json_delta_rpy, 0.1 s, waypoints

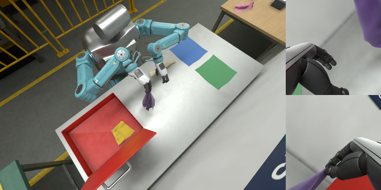R 561 -71 382, 37 0 -93, 93 1 37, 0, tips 16 46 124, 22 55 127, 4 45 125. L 482 110 203, 0 -1 -100, -100 3 0, 60, tips 15 -9 124, 21 -84 125, 4 -84 126. Base. Camera 800 -259 1039, -33 21 -92, 62 78 -4

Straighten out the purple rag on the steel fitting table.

{"right": {"position": {"x": 0.0, "y": 0.0, "z": 0.1}, "thumb": {"thumb_x": 2.9, "thumb_y": 27.9, "thumb_z": -14.4}, "index": {"index_x": -2.5, "index_y": -23.5, "index_z": -10.8}, "middle": {"middle_x": 1.6, "middle_y": -7.8, "middle_z": -5.1}}, "left": {"thumb": {"thumb_x": -0.1, "thumb_y": 0.0, "thumb_z": 0.0}, "index": {"index_x": 0.0, "index_y": -0.2, "index_z": 0.0}, "middle": {"middle_x": 0.2, "middle_y": -0.2, "middle_z": -0.6}}}
